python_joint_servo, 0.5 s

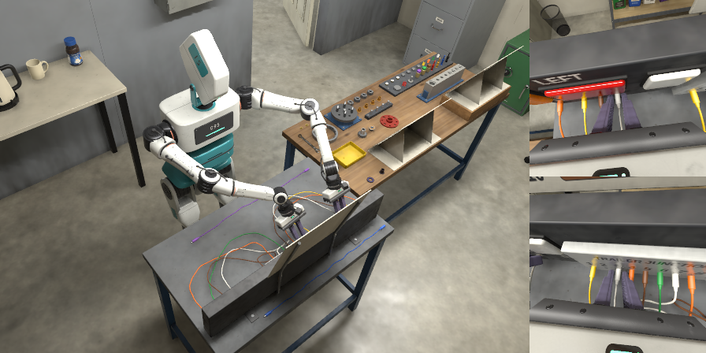R joints 83 -9 -104 44 -109 51 -113, 670 89 54, 50 17 -85, 0 -98 -19, 19. L joints 93 40 -117 68 -97 41 -143, 691 323 56, 50 0 -86, 0 -100 0, 19. Torso joints 383. Base. Camera 1400 -822 1716, -50 45 -74, 63 77 4
right.servo_j([1.446, -0.151, -1.814, 0.775, -1.899, 0.896, -1.968])
right.gripper.move(0.019)
left.servo_j([1.620, 0.691, -2.048, 1.184, -1.686, 0.717, -2.500])
left.gripper.move(0.019)
torso.move(0.383)
base.move(0.000, 0.000, 0.000)

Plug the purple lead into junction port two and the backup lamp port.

right.servo_j([1.535, -0.016, -1.833, 1.077, -1.953, 0.985, -1.741])
left.servo_j([1.716, 0.786, -2.079, 1.383, -1.789, 0.788, -2.317])
